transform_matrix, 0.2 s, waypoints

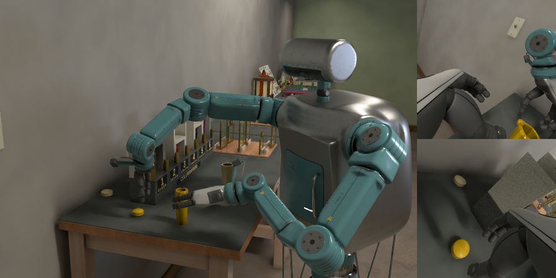R 573 -288 66, -2 3 -100, -35 -94 -3, 55, tips 15 12 124, 21 82 126, 4 82 126. L 484 -111 110, 33 -86 -38, -93 -36 0, 61, tips 15 -9 125, 21 -85 125, 4 -85 125. Base. Camera 883 1066 612, -36 -90 -25, -93 37 1
right matrix: 0.937 -0.349 -0.015 0.573 -0.349 -0.937 0.034 -0.288 -0.026 -0.027 -0.999 0.066; gripper: 0.055; thumb: 0.015 0.012 0.124; index: 0.021 0.082 0.126; middle: 0.004 0.082 0.126
left matrix: 0.136 -0.933 0.333 0.484 -0.353 -0.360 -0.864 -0.111 0.926 0.000 -0.378 0.110; gripper: 0.061; thumb: 0.015 -0.009 0.125; index: 0.021 -0.085 0.125; middle: 0.004 -0.085 0.125
base: 0.000 0.000 0.000

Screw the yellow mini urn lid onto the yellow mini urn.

right matrix: 0.888 -0.460 -0.004 0.586 -0.460 -0.888 0.006 -0.297 -0.006 -0.003 -1.000 0.054; thumb: 0.015 0.012 0.125
left matrix: 0.087 -0.974 0.211 0.466 -0.368 -0.228 -0.901 -0.135 0.926 0.000 -0.378 0.104
